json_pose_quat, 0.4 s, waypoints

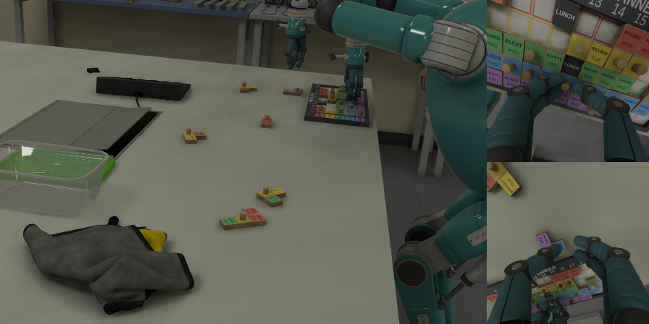R 619 -238 88, -1 0 -100, -8 -100 1, 16, tips 0 -17 145, 12 16 147, -12 16 147. L 400 -160 38, -3 5 -100, 51 -86 -6, 14, tips 0 16 145, 12 -15 147, -12 -15 146. Base. Camera -70 1749 539, 36 -86 -36, -91 -41 7
{"right": {"position": [0.619, -0.238, 0.088], "rotation": [0.002, 0.999, -0.041, -0.005], "gripper": 0.016, "thumb": [0.000, -0.017, 0.145], "index": [0.012, 0.016, 0.147], "middle": [-0.012, 0.016, 0.147]}, "left": {"position": [0.400, -0.160, 0.038], "rotation": [0.028, -0.963, -0.268, 0.008], "gripper": 0.014, "thumb": [0.000, 0.016, 0.145], "index": [0.012, -0.015, 0.147], "middle": [-0.012, -0.015, 0.146]}, "base": [0.000, 0.000, 0.000]}

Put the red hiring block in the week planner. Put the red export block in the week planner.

{"right": {"gripper": 0.017, "thumb": [0.000, -0.018, 0.145], "index": [0.012, 0.017, 0.147]}, "left": {"position": [0.400, -0.160, 0.043], "gripper": 0.016, "thumb": [0.000, 0.017, 0.145], "index": [0.012, -0.016, 0.147], "middle": [-0.012, -0.016, 0.146]}}
